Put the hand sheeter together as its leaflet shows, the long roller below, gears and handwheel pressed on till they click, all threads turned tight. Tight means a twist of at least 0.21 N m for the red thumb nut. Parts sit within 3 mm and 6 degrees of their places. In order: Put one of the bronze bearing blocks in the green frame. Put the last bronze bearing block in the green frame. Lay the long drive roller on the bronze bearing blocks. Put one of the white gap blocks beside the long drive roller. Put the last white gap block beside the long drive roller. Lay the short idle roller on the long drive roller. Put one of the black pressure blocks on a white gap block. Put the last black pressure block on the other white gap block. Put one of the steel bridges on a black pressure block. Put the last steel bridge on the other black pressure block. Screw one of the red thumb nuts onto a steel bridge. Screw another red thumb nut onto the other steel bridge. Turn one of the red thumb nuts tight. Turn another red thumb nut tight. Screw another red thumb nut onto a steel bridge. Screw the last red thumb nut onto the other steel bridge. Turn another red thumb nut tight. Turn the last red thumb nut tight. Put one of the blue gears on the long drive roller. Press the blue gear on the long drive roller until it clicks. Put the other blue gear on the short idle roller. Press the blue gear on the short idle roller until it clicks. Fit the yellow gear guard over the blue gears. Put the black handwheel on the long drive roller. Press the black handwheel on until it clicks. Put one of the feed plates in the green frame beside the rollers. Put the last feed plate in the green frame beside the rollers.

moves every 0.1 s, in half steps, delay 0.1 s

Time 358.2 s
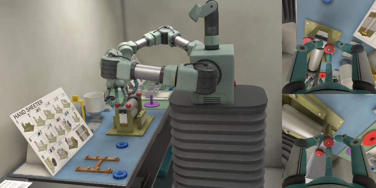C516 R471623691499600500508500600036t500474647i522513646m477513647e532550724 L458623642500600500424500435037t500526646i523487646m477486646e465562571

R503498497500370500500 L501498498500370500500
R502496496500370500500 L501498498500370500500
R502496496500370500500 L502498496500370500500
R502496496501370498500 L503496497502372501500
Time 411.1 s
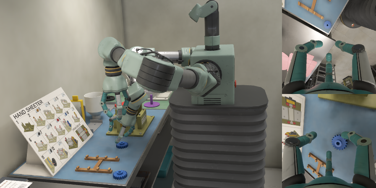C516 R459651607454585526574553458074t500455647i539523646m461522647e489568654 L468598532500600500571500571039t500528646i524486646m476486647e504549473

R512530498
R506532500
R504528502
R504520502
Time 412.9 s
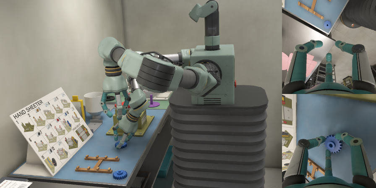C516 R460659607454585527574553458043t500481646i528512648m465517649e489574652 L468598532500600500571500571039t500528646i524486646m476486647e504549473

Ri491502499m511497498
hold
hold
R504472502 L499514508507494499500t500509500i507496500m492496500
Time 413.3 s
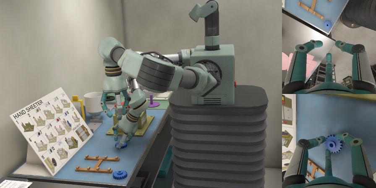C516 R460659607454585527574553458044t500481646i528515649m466516649e489574652 L468598532500600500571500571039t500528646i524486646m476486647e504549473

R504442502 L493534517514488497500t500517500i515492500m485492500
R501404503497502501500 L491558522526478493500i514492500m486492500
R501382503491504501500 L491570522534470490500
R501368503481508503500 L493578517543464485500
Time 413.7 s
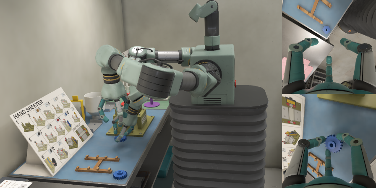C516 R460648607454585526573553457044t500481646i528515649m466516649e489567653 L466606535502599511564490576069t500543647i537479647m463479647e504554472

R503364503474512505500 L495580513547460480500
R505366513468516504500e524432573 L496584509548460477500
R509370525464518505500 L497584507549460475500
R514386551460520503500 L498590504545464473500
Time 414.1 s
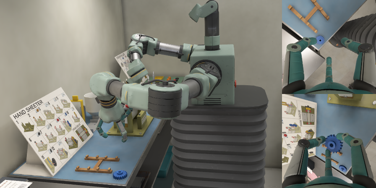C516 R460623608453587515568546443044t500481646i528515649m466516649e492553664 L465621538509591541540459582074t500545646i539478646m461478647e509567466

R519408575458520502500 L499594502542468472500
R523438598457520500500 L500602500531476478500
R526466612455522499500 L503602499521484487500
R527486619454522496500 L503586499
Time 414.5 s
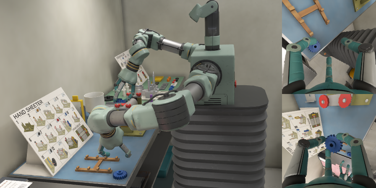C516 R464608621453588497559529424044t500481646i528515649m466516649e501549689 L465640539513576564516435574074t500545646i539478646m461477647e513574464

R529498620453522494500 L504562500
R531504616454522492500 L504534502
R531506616454524490500
R529506615453522487500e630568600
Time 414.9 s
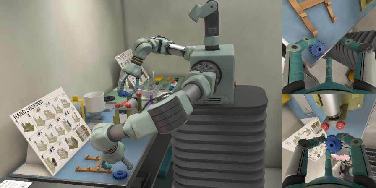C516 R468608643455586477547501412044t500481646i528515649m466516649e519563718 L465651539513574566514433573074t500545646i539478646m461477647e511577465

R529506615452522485500
R529506615453522483500
R528506617454520481500
R528506617456518480500
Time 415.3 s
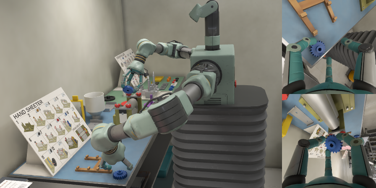C516 R474609663458581458533470410044t500481646i528515649m466516649e544575735 L465651539513574566514433573074t500545646i539478646m461477647e511577465

R528506617457518478500
R528506617458518476500
R528508617459516475500
R528514617459514473500
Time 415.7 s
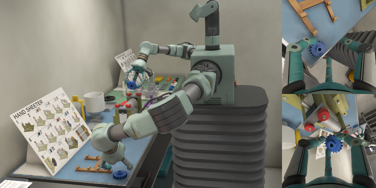C516 R479610685463572441516443420044t500481646i528515649m466516649e565580741 L465651539513574566514433573074t500545646i539478646m461477647e511577465

R529526615461512473500
R526550606465512475500
R523576591467510474500
R517602565471508475500
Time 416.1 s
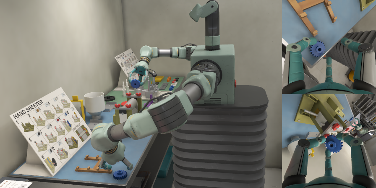C516 R484617706469561427499423436044t500481646i528515649m466516649e572583742 L465651539513574566514433573074t500545646i539478646m461477647e511577465

R509620541475506477500
R505626519481504484500
R504618506487504488500
R503594499
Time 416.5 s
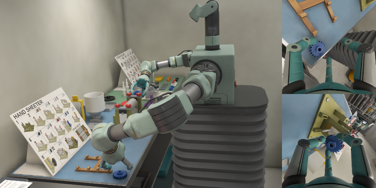C516 R485639713474553419486415449044t500481646i528515649m466516649e567591740 L465651540513574566514433573074t500545646i539478646m461477647e511577465

R503568497e478524491
R503534497
R503512499
hold
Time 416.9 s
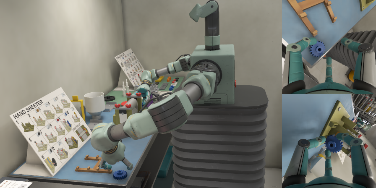C516 R485650713474552419484415450044t500481646i528515649m466516649e564597739 L465651539513574566514433573074t500545646i539478646m461477647e511577465

hold
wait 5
R502496496 L502498496
hold
hold
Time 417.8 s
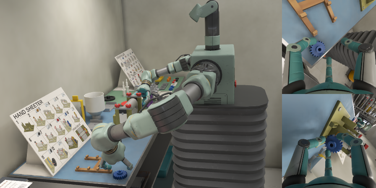C516 R485651713474552419484415450044t500481646i528515649m466516649e564597739 L465651539513574566514433573074t500545646i539478646m461477647e511577465

hold
R503498499500498500500
R501498498500494500500
R499498497499490502500
R498498495499490502500
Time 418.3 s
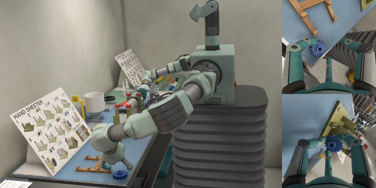C516 R485651712475552418485415450044t500481646i528515649m466516649e563597738 L465651539513574566514433573074t500545646i539478646m461477647e511577465

R497500490
R498498488
R499498487
R499496487
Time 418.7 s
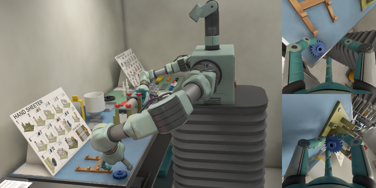C516 R485651711479552417487415450044t500481646i528515649m466516649e560597738 L465651539513574566514433573074t500545646i539478646m461477647e511577465

R499496487
R499496487
R499498487
R499498487
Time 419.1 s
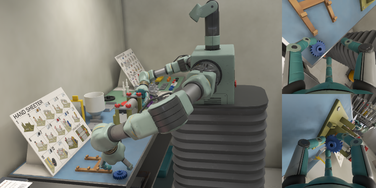C516 R484651709479552417487415450044t500481646i528515649m466516649e561597738 L465651539513574566514433573074t500545646i539478646m461477647e511577465

R499498487
R499498487
R499496487
R497496486
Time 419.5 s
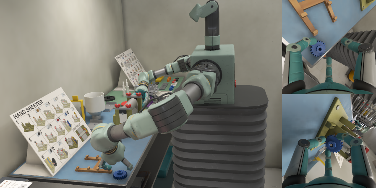C516 R483651706479552417487415450044t500481646i528515649m466516649e561598738 L465651539513574566514433573074t500545646i539478646m461477647e511577465

R497496486
R500498485
R500498485
R499496487
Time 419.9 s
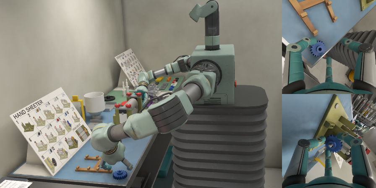C516 R483651704479552417487415450043t500481646i528515649m466515649e561598738 L465651539513574566514433573074t500545646i539478646m461477647e511577465

R499496487
R499496487
R499498487
R499496487
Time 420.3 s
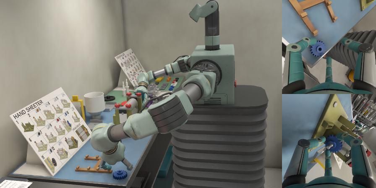C516 R482651701479552417487415450043t500481646i528515649m466515649e561598738 L465651539513574566514433573074t500545646i539478646m461477647e511577465

R499496487
R499496487
R499498487
R499496491
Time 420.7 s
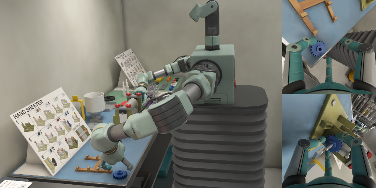C516 R481651699479552417487415450043t500481646i528515649m466515649e561598738 L465651539513574566514433573074t500545646i539478646m461477647e511577465

hold
hold
Ri511506500m497502500
R502498496i513508500m495503500
Ri513509499m494504500
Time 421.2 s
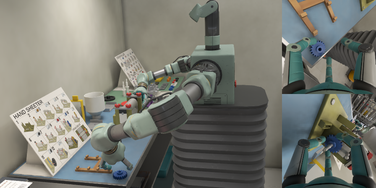C516 R481651698479552417487415450044t500481646i530515649m466515648e561598737 L465651539513574566514433573074t500545646i539478646m461477647e511577465

Ri505503499m497503500
Ri498500499m501502499
Ri495498499m503502499
hold
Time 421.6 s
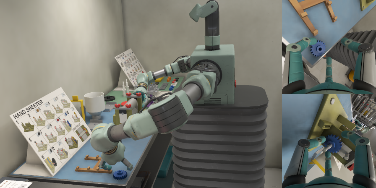C516 R481651698479552417487415450056t500481646i540522648m462518648e560599737 L465651539513574566514433573074t500545646i539478646m461477647e511577465

Ri498499499m501501499
Ri499500499m500501499
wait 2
R503496510502500501500
R505496519503500499500
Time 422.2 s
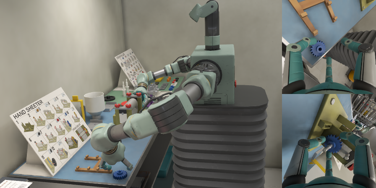C516 R481651698479552417487415450052t500481646i536521647m464520647e561599737 L465651539513574566514433573074t500545646i539478646m461477647e511577465

R505496524
R505496519
R504496512502502501500
hold
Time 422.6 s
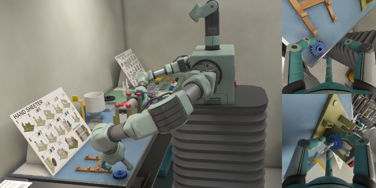C516 R482650702479553418487415449052t500481646i536521647m464520647e560598738 L465651539513574566514433573074t500545646i539478646m461477647e511577465

hold
hold
Ri488493500m512493500
hold
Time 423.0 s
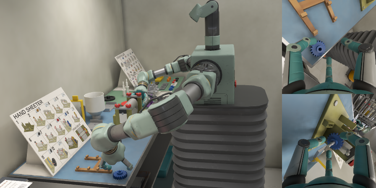C516 R482650702478553418487415448052t500481646i535520647m464520647e561598738 L465651539513574566514433573074t500545646i539478646m461477647e511577465

Ri488493500m512493500
R503498499m507496499
Rm504498500
hold
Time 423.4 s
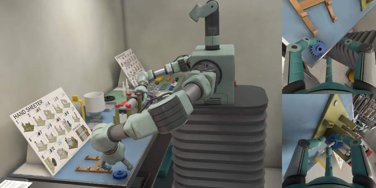C516 R482650702478553418487415448032t500481646i523513647m477513646e561598738 L465651539513574566514433573074t500545646i539478646m461477647e511577465

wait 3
R501498498
R500498494
R500498489
R501498487
R500498489
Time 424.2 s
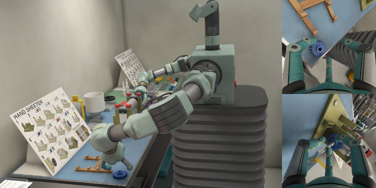C516 R481650702478553418487415448030t500481646i522513647m478512647e561598738 L465651539513574566514433573074t500545646i539478646m461477647e511577465

R498496488498500499500
R498496488i499500500
R498498484m500501500
R497498481i498503500m500503500
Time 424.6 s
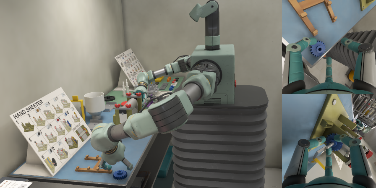C516 R481650700478553418486415449029t500481646i522511647m479511646e561598738 L465651539513574566514433573074t500545646i539478646m461477647e511577465

R498498480i498505500m500505501 L501498498
R496498477500498500500i498508501m500507502
R495498474i499510501m500510502
R494498472
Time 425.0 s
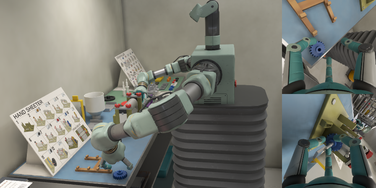C516 R481650700478553418486415449028t500481646i521510646m479510646e561598738 L465651540513574566514433573074t500545646i539478646m461477647e511577465

hold
hold
R500496494500500500500
hold
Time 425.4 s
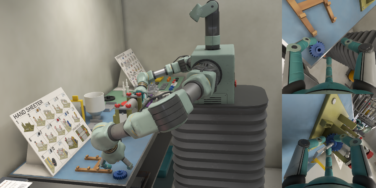C516 R481650700478553418486415449029t500481646i522511645m479511645e561598738 L465650540513574566514433573074t500545646i539478646m461477647e511577465

R500496494
Ri500500502m499500501
Ri501499503m498500502
hold
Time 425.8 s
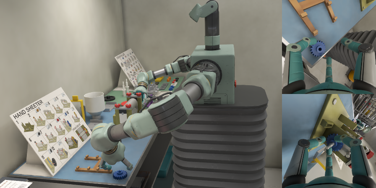C516 R481651700478553418486415448029t500481646i521512646m479512646e561598738 L465651539513574566514433573074t500545646i539478646m461477647e511577465

R497498490500498500500i502501503m498502502 L501502498
R497500490i504504503m498505502 L500514496
Ri505507502m497507501 L500526496
L500532496
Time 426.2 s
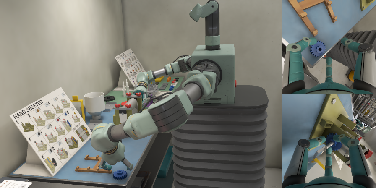C516 R481650700478553418486415449028t500481646i520510648m479511647e560598738 L465652539513574566514433573074t500545646i539478646m461477647e510577465

L502532496
L502526496
L502520496
hold
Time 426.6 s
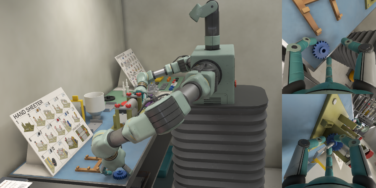C516 R481651700478553418486415449029t500481646i521512647m479513646e560598738 L465658539513574566514433573074t500545646i539478646m461477647e508578466

hold
hold
Lt500484500i487507500m513507500
Lt500483501i488506501m512506501
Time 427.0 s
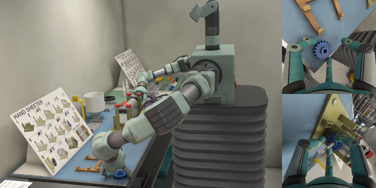C516 R481651700478553418486415449029t500481646i521512647m479513646e560598738 L465659539513574566514433573073t500544646i539478646m461478647e508579466

Lt500483501
Lt500486499m506502500
Lt500491499
hold
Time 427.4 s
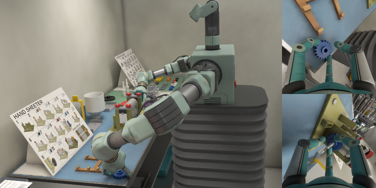C516 R481651700478553418486415449029t500481646i521512647m479513646e560598738 L465659539513574566514433573046t500522647i532483648m469483648e508579467

hold
hold
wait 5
R506486511 L502472496
R512470535 L502444496498500499500
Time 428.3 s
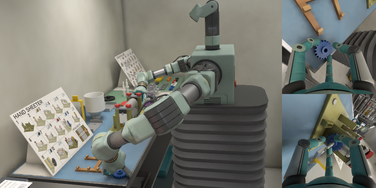C516 R481651700478553418486415449029t500481646i521512647m479513647e560598738 L465659539513574566514433573045t500519646i532483648m469483648e508579466

R515432547504500500500i499499498m500498499 L501414498489498491500
R517400544510500497500i497497498m502496499 L503400503473494481500
R521384524524498495500 L500400506459490475500
R518418509522500494500 L500434504465492479500
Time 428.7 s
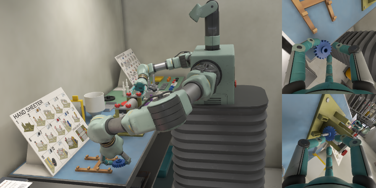C516 R483638708479557420485418445031t500481647i522513647m478513647e563592739 L465644538517580558507440580045t500519646i532483648m469483648e510576465

hold
R503492499503500499500
L501498498500500500500
hold
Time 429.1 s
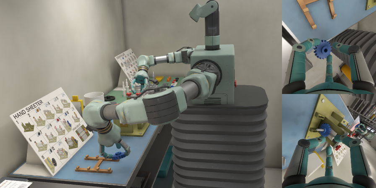C516 R485631709481564425484423438030t500481647i521513647m479512647e566586741 L465638539521585549501450587045t500519646i532483648m469483648e506572467

hold
Li487505498m512505498
Li484507497m515507497
Li484506497m515506497
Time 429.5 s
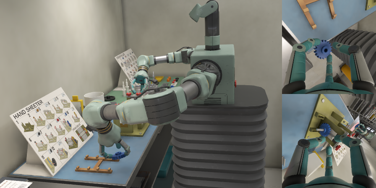C516 R485631709481563425484423439030t500481647i521513647m479512647e566586741 L465638538521585549501450586043t500519646i531485648m469485648e507572467

Li485503497m514503497
Li486501497
hold
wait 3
R512476498507500499500 L502476501496500498500
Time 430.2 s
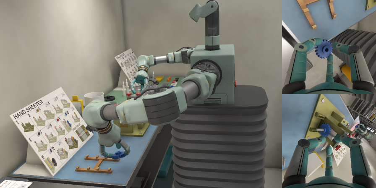C516 R485631709481563425484423439030t500481647i521513647m479512647e566586741 L465638539521585549501450586042t500519646i531487649m469487649e506572467

R523452496517500496500 L502454501491498494500
R540428492531500493500 L500434504477494488500
R555418488546500488500 L501430509461488480500
R564416487555500486500 L498432514447484476500
